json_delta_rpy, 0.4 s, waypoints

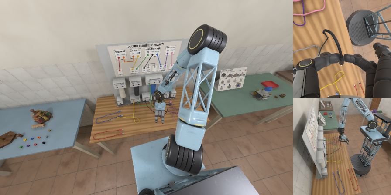R 472 -98 1018, -18 -7 -98, -88 46 13, 6, tips 0 -16 156, 30 94 176, 0 13 158, -30 95 176. Base. Head -16 50. Camera 14 182 1892, 62 -18 -77, -28 -96 0

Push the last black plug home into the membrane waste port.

{"arm": {"position": {"x": 66.8, "y": -13.8, "z": 67.2}, "rotation": {"roll": 11.5, "pitch": 3.1, "yaw": -25.0}, "grip": 0.00, "thumb": {"thumb_x": 0.0, "thumb_y": 14.6, "thumb_z": -7.5}, "index": {"index_x": 0.0, "index_y": -0.1, "index_z": 0.0}, "middle": {"middle_x": 0.0, "middle_y": -25.0, "middle_z": -15.8}}}
